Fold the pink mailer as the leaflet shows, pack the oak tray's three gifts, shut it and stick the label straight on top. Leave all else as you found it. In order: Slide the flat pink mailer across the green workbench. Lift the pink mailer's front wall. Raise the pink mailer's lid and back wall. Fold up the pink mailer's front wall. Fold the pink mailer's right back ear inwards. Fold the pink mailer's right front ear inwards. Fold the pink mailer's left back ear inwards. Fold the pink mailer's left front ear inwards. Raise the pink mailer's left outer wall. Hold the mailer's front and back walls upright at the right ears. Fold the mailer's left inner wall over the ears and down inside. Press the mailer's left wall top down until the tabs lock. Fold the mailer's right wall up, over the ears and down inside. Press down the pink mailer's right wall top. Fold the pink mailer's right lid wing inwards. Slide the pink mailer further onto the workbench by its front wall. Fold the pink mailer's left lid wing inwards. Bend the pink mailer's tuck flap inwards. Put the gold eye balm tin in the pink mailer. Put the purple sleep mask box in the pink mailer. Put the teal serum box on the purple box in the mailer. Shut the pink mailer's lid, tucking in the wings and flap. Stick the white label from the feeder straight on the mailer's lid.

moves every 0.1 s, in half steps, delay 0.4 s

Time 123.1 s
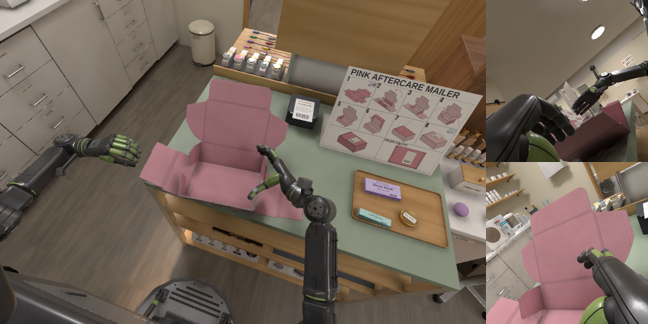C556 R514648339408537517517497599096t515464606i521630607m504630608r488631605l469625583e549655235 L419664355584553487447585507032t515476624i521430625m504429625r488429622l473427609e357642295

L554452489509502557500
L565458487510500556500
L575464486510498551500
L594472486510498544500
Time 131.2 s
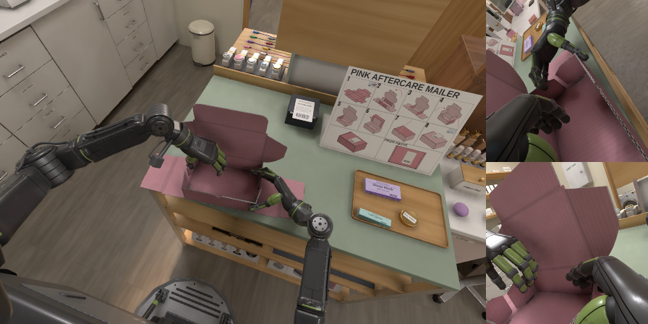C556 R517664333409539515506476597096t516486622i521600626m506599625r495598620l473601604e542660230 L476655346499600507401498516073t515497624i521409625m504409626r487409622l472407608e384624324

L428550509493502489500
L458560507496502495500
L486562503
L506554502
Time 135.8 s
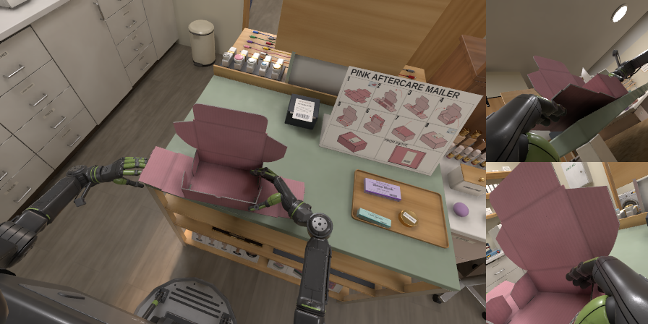C556 R516664333409539515506476597096t515485622i521600625m507600625r495599620l473601604e542660230 L423684351587549504452587498096t515512623i521394624m504394626r487394622l472396602e365653286

L531446500499512513500
L536448499500510514500
L540452497501508513500
L540456497501506513500
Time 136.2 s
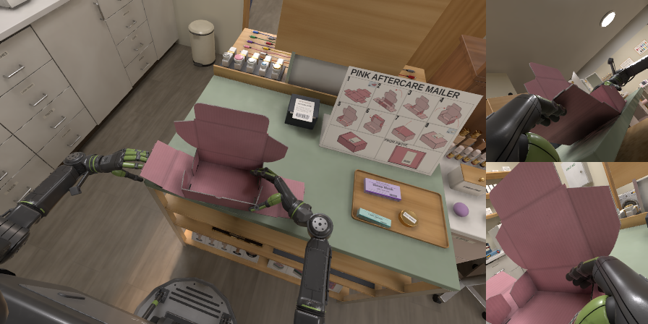C556 R517664332409539515506476597096t516484622i521600625m507600625r495599620l472601604e542660230 L427674351584554497446584502096t515512623i521394624m504394626r487394622l472396602e360649288

L529474499
L512490500
hold
hold
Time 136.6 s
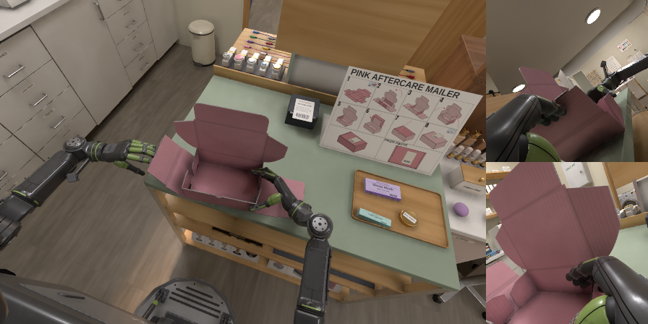C556 R517664333409539515506476597096t515485622i521600625m507600625r495599620l472601604e542660230 L434664350578562491438578507096t515512623i521395624m504394625r487394622l472396602e358646291

R498518499490500505500 L505500503500502500500t500490501i500505501m500507500r500505500l500504502
R498510499495500504500 L508500505t500486501i500511501m500513500r500511500l500509505
R499504502498500503500 L511498505500504500500t500493500i500512500m500513500r500511500l500507504
R499500502498500503500 L513496501t500495500i500504500m500506501r500509500l500506503
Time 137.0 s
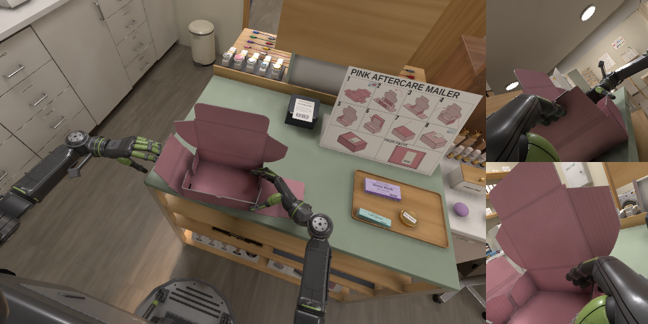C556 R517664333409539515506476597096t515485622i521600625m507600625r495599620l472601604e542660230 L436661350576564491436577507096t515512623i521395624m504394625r487394622l472396602e358646292

R500498500498500503500 L519492500500504500500t500499500
R500496500499500502500 L525486497501506503500t500492500i500502500m500501500l500503501
R500496500499500502500 L529482495501506503500t500487501i500506501m500503500
L535482494501506503500t501481500i500510501m500505500
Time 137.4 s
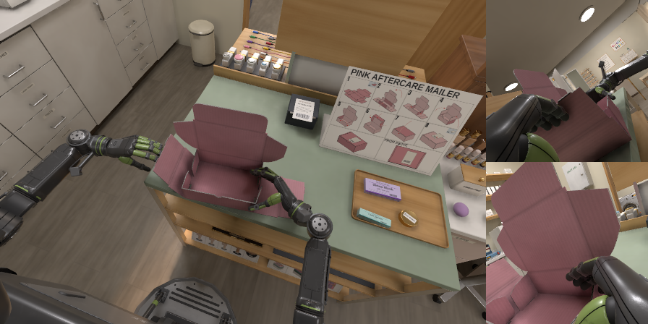C556 R517663333409539516506473596096t515485622i521600625m505599625r493597621l470599605e542660230 L437661351576564489437577509078t515500624i521408625m504407625r487405622l472404606e360646293

L536482492t500505500i500500499m501500500e510496514
L537484490500504500500i500497499m500498500e509498513
R498504496 L534488491m500496500
R495508497496500502500 L534490491m500496500
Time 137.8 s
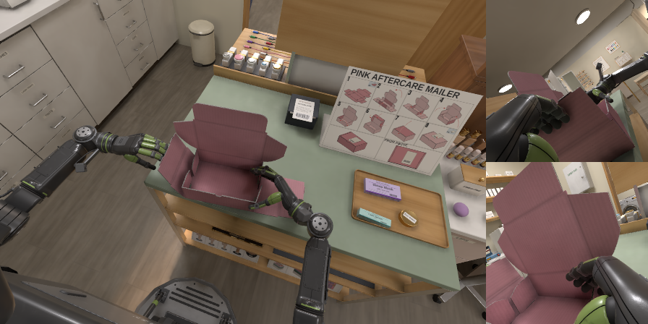C556 R517662333409538517506473596096t515485622i521600625m504599625r490595621l470597606e542660230 L443659350575565486436576511064t515490625i521410626m504410625r487408622l472408608e363645296

R495512497492498502500 L523494493502500501500t500501500
R493520496489498503500 Lm500496500
R493526496486498503500 Lm500496500
R492530495483498504500
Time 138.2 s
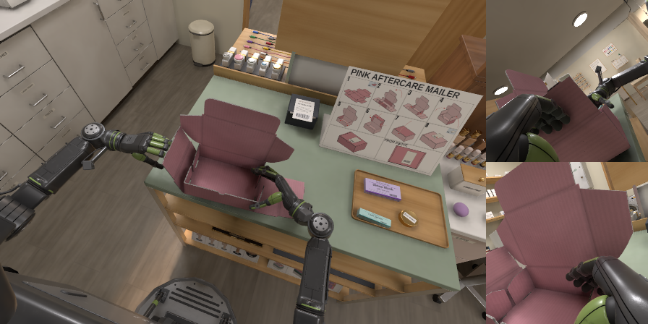C556 R517662333409538517507473596096t514485622i521600625m504599625r490597621l470598606e542660230 L450656349575565484436576512071t515497625i521410625m504411625r487408622l472408608e365646298

R493530496
hold
hold
Lm501499500
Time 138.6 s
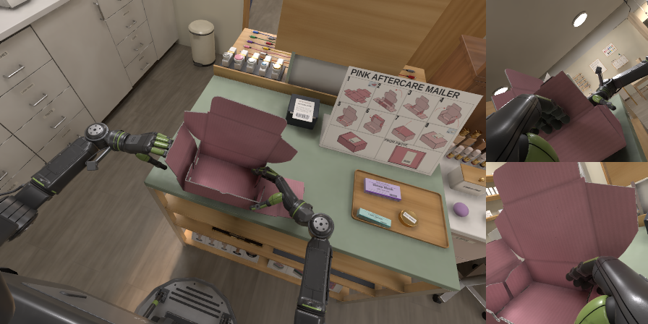C556 R517663333409538516507476597096t515485622i521600625m505600625r494600620l472598606e543660230 L452655348575565485436576513073t515497625i521409625m504409625r487408622l472408608e365646298

L501502503
L486516503500498500500
L472530506
L465536506500496500500
L465534506500496500500m500500501
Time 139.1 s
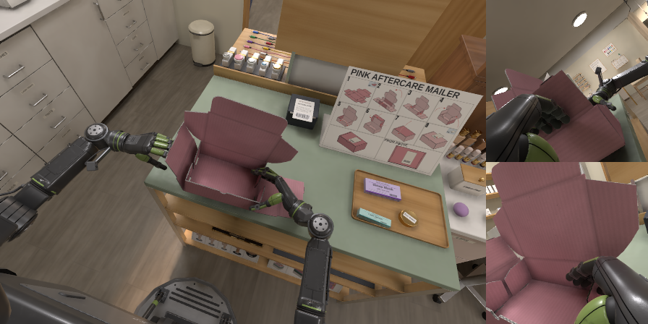C556 R517664333409539516507476597096t515485622i521600625m506600625r495601619l472598606e543660230 L452655348575565485436576513073t515497625i521409625m504408625r487408622l472408608e365646298

L467526508
L470516507500498500500m500501500
L475502506
L479492503500498500500m499500499
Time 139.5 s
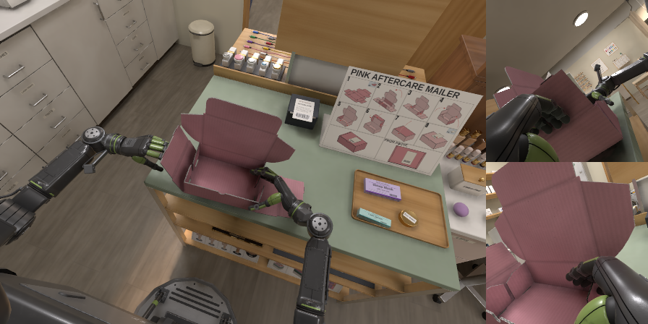C556 R516664333409538515506476597096t515486622i521600625m506600625r495601619l472597606e542660230 L445661349575564487437577511074t515497625i521409625m505408625r487408622l472408608e364647295

L481484504499498502500
L483484504499498502500
L492488502500498500500
hold
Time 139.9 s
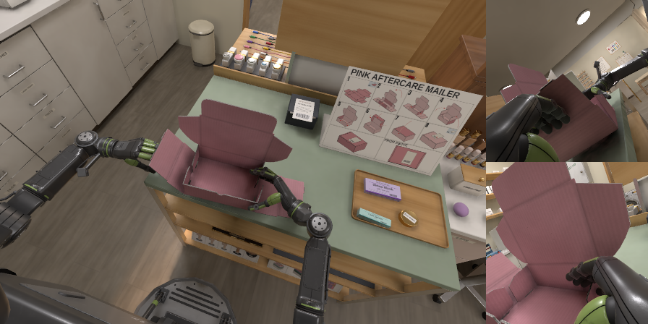C556 R516664333409538515506476597096t515486622i521600625m506600625r495601619l472596606e542660230 L439664351576564488437577510073t515497625i521409625m505409626r487408622l472408608e362646294

hold
hold
Lm501500500
Rm498505499
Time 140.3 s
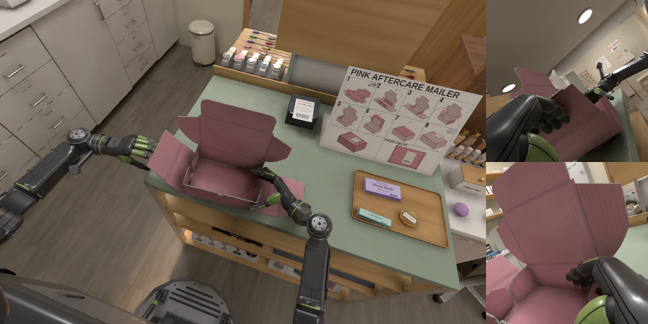C556 R516664333409538515506476597096t515486622i521600625m506600625r495601619l472596606e542660231 L435661351576564489437577509073t515497625i521409625m504409625r487408622l472408608e359645294

Rm498506499r495496502
Rm498506499
Rm498506499
Rm497506499 Lm500500501
Rm497506499
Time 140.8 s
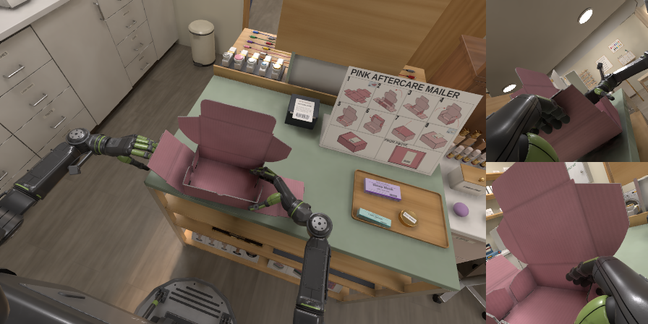C556 R516664333409538515505476597096t515486622i521600625m507604624r496603619l472596606e542660230 L436661351576564489437577509073t515497625i521409625m504409625r487408622l472408608e359645294

Rm497506499r496496501
Rm497506499
Rm497506498
Rm498506498
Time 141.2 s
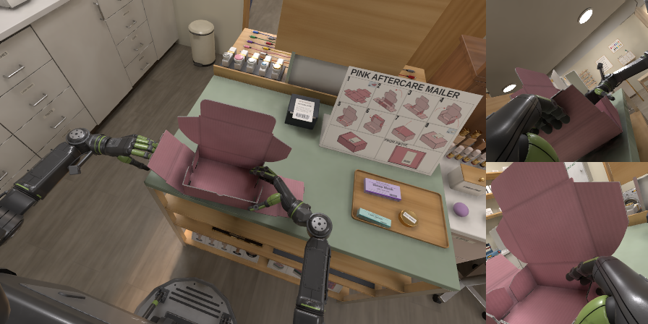C556 R516664333409538515506476597096t515486622i521600625m508612623r497604619l472596606e542660230 L436661351576564489437577509073t515497625i521409625m504410626r487408622l472408608e360645294

Lm499499499
hold
hold
Rm499505498
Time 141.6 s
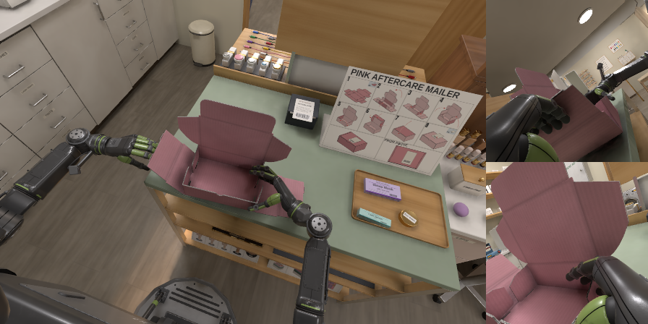C556 R516664332409538514506477597096t515486622i521600625m506620621r497605618l472596606e542660230 L436661351576564489437577509073t515497625i521409625m504410626r487408622l472408608e360645294

hold
Rm499505498 Lm500499500
Rm499505497r497497501
Rm499505497
Rm499505497
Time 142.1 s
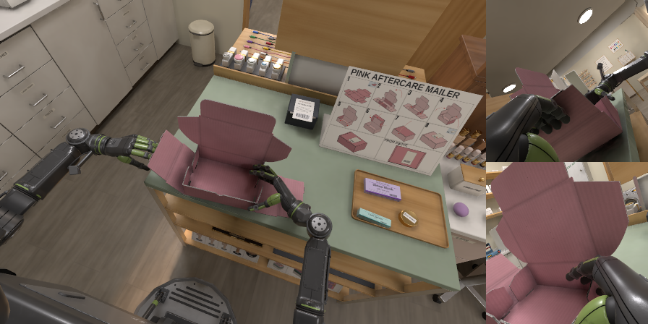C556 R516664332409538514506477597096t515486622i521600625m505626619r497605618l472596606e542660230 L436661351576564489437577509073t515497625i521409625m504409625r487408622l472408608e359645294

Rm499505497
Lm501500500
hold
hold
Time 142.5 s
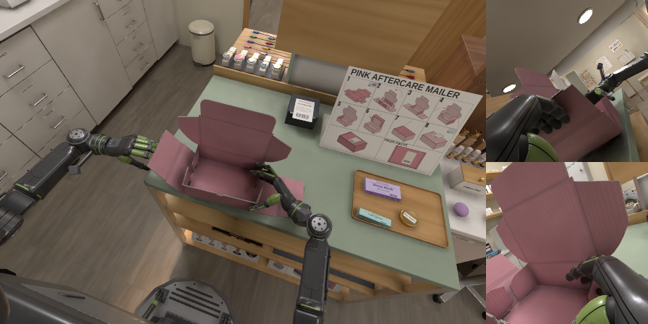C556 R516664332409538514506477597096t515486622i521600625m505632615r497606617l472596606e542660230 L436661351576564489437577509073t515497625i521409625m504409625r487408622l472408608e360645294

Rm500498502
hold
Rm500498502
Rm500497502r498498501
Rm500497502
Rm500497502
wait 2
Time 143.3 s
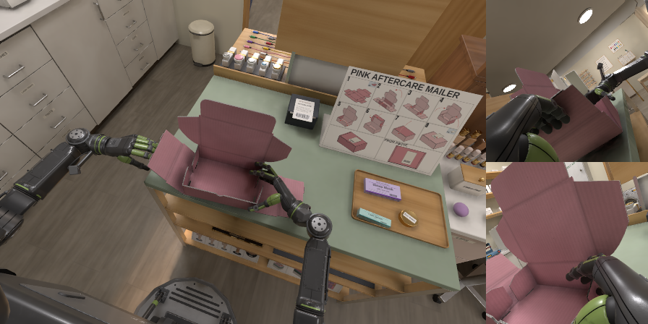C556 R516664332409538514506477597096t515485622i521600625m505632616r497606617l472596606e542660230 L436661351576564489437577509073t515497625i521409625m504409625r487408622l472408608e360645294

Lm499499501
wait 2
L497516505499500497500
L490532508499500494500
L486536508498500492500m500500499
L486532508498500492500
L484524507499500494500
L484512507499500497500e502494508
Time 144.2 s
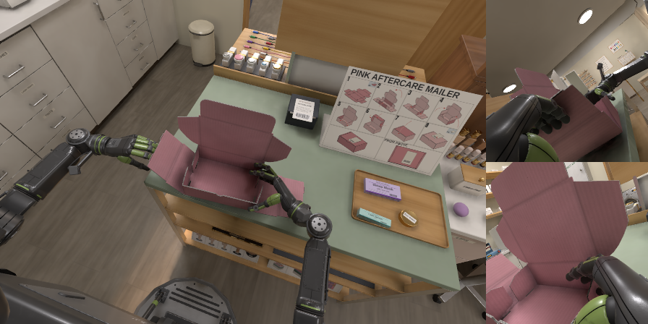C556 R516665332409538514506477597096t515485622i521600625m505631617r497606617l472596606e542660230 L435663351577563489438578509073t515497625i521409625m503409626r487408622l472408608e361646294

Rm499497502 L487500506e496490507
Rr499498501 L495490504500500500500e493492503
L507480500e493498500
Rm499497502 L518474497501500503500
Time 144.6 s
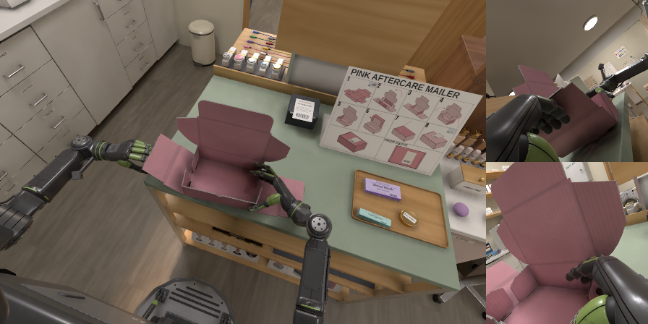C556 R516665332409538514505477597096t515485622i521600625m505631617r497606617l472596606e542660230 L431669353580558488442581508073t515497625i521409625m503409625r487408622l472408608e363647294

L524472496501500506500
Rm499497502 L528474497501500506500m501500500
L528478497500500504500
L528480497498500506500
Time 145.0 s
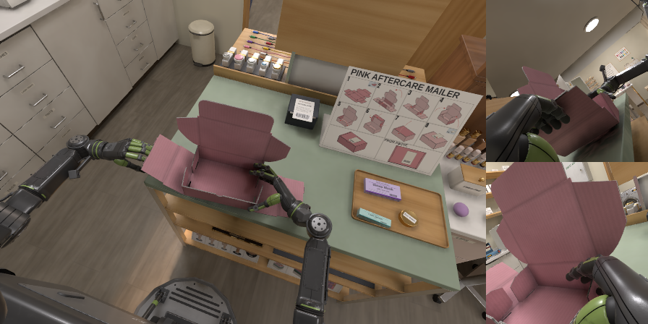C556 R516665332409538514506477597096t515485622i521600625m505630618r498607617l472596606e542660230 L430667353581558488443582508073t515497625i521409625m503409625r487408622l472408608e362646294

L528482497500500507500
L528482497501500506500
L518490497
hold
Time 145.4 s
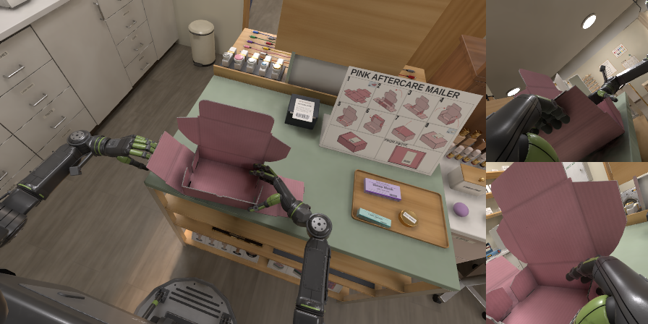C556 R516665332409538514506477597096t515485622i521600625m505628619r498607617l472596606e542660230 L436662352578561488439579509073t515497625i521409625m504409625r487408622l472408608e361646294

hold
Lm499500501
hold
L503508502
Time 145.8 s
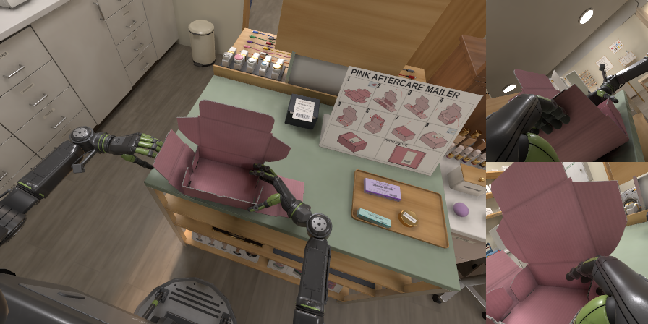C556 R516665332409538514506477597096t515485622i521600625m505628619r498607617l472596606e542660230 L440659351576564488437577509073t515497625i521409625m504409625r487408622l472408608e361645295

L502516504502502501500
L503520502m500500499
L503516502499502502500
L507510500499502502500
L512502500m501500500
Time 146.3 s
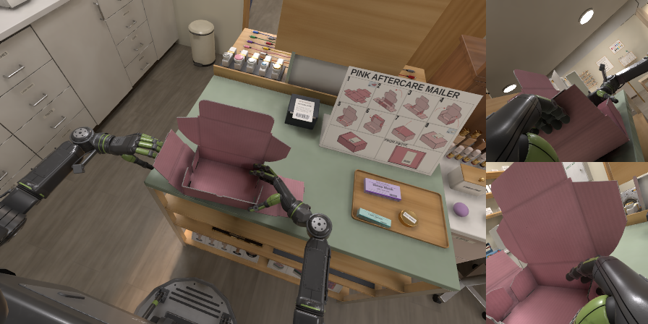C556 R516665332409538514506477597096t515485622i521600625m505628619r498607617l472596606e542660230 L439660351576564488437577509073t515497625i521409625m503409626r487408622l472408608e362646295

L515496498
L515494498
L512496500m500499500
L506498502
